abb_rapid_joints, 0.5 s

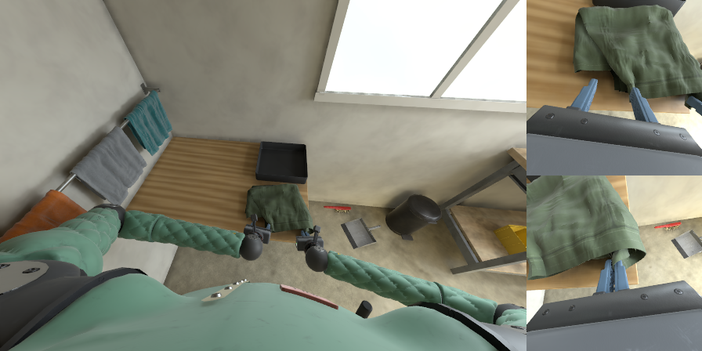R joints 11 50 -73 124 -22 -65 82, 458 -162 833, 70 8 -71, 10 -99 0, 4. L joints 36 40 -99 126 -16 -82 92, 461 49 879, 70 -10 -71, -14 -99 0, 59. Torso joints 933. Base. Head 6 52. Camera 134 6 1686, 61 6 -79, 10 -100 0
T_ROB_R: MoveAbsJ [10.9,49.9,-73.0,123.6,-21.9,-65.5,82.4], vmax, fine, tool0;
T_ROB_R: g_MoveTo 3.9;
T_ROB_L: MoveAbsJ [35.6,39.9,-98.7,125.6,-15.7,-81.6,92.0], vmax, fine, tool0;
T_ROB_L: g_MoveTo 59.2;
Set_torso [933.5];
Set_base [0.0,0.0,0.0];
Set_head [5.6,51.7];

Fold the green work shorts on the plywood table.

T_ROB_R: g_MoveTo 0.0;
T_ROB_L: MoveAbsJ [34.7,33.8,-98.3,120.0,-15.7,-82.2,92.1], vmax, fine, tool0;
Set_base [-0.1,-0.1,0.0];
